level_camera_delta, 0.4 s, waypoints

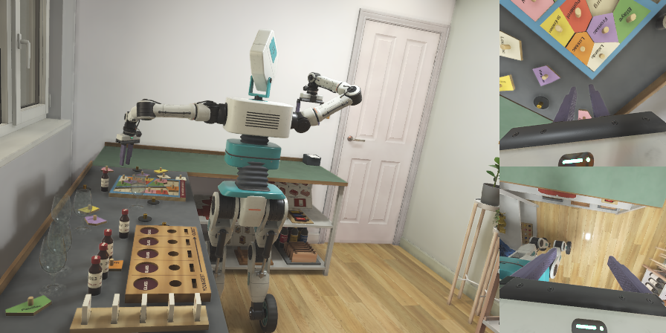R 371 192 2253, 0 100 0, 97 0 22, 128. L -632 526 2043, -11 99 7, -51 0 -86, 31. Base. Camera 614, 3 22 98, 99 -13 0

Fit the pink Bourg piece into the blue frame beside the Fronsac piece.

R500500500 L390516580510456528500 B500500500
